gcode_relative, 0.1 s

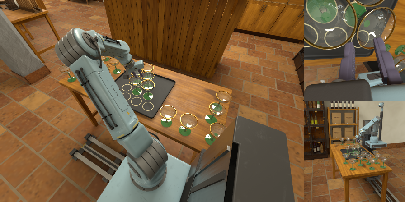R 378 -416 172, -33 -20 -92, -80 -46 38, 27. Base. Camera -23 117 706, 31 -57 -76, -88 -48 0

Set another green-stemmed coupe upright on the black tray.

G91 G1 X-22.3 Y-5.8 Z0.7
